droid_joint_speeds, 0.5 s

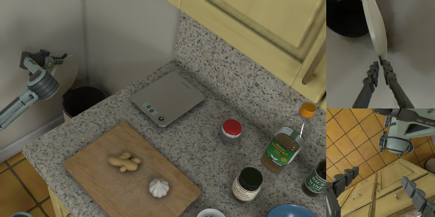R joints 154 45 -101 104 -36 112 -114, 333 -170 919, 0 0 -100, 0 100 0, 116. L joints 120 37 99 95 128 49 81, 236 882 622, 32 72 -61, -90 44 5, 13. Torso joints 33. Camera 647 -410 1860, 6 64 -76, 99 3 11

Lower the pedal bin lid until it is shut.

[0.00, 0.00, 0.00, 0.00, 0.00, 0.00, 0.00, 0.00, -0.22, -0.11, 0.21, 0.14, 0.52, 0.32, -0.72, 0.84, 0.000]
